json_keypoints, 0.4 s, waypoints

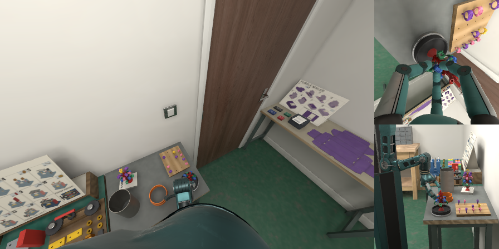R 346 113 99, 62 6 -78, 78 10 62, 17, tips 0 -20 153, 13 8 154, -13 7 153. Base. Head 20 47. Camera 105 27 880, 64 23 -73, 34 -94 0
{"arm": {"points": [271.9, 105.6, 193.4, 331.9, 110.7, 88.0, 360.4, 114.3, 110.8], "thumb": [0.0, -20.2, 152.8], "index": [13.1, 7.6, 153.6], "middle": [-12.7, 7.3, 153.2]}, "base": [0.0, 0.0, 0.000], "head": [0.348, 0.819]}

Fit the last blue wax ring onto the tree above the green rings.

{"arm": {"points": [273.6, 105.3, 191.8, 334.7, 110.6, 87.3, 360.7, 113.9, 108.0], "thumb": [0.0, -20.1, 152.8], "index": [13.0, 7.5, 152.6], "middle": [-11.9, 7.4, 153.2]}, "base": [0.2, 0.0, 0.000], "head": [0.350, 0.820]}
